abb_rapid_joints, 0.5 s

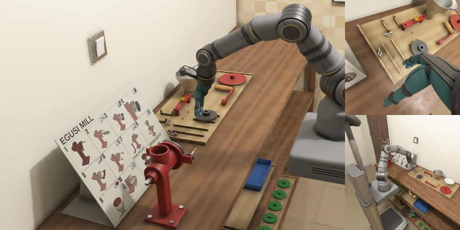R joints -37 31 -40 99 20 48 67, 520 58 123, 1 53 -85, 29 -81 -51, 81, tips 13 -11 103, 18 89 104, 4 90 105. Torso joints 538. Base. Camera -59 1409 909, 39 -79 -47, -91 -41 -8
MoveAbsJ [-37.5,30.7,-39.8,99.1,20.5,47.6,67.1], vmax, fine, tool0;
g_MoveTo 80.6;
Set_thumb [12.8,-10.7,103.1];
Set_index [18.3,89.0,103.8];
Set_middle [3.8,89.7,105.1];
Set_torso [537.5];
Set_base [0.0,0.0,0.0];

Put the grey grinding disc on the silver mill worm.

MoveAbsJ [-37.2,47.0,-50.3,91.1,5.1,45.2,72.6], vmax, fine, tool0;
Set_thumb [12.6,-11.1,103.2];
Set_index [18.3,89.6,103.5];
Set_base [0.0,-0.2,0.0];
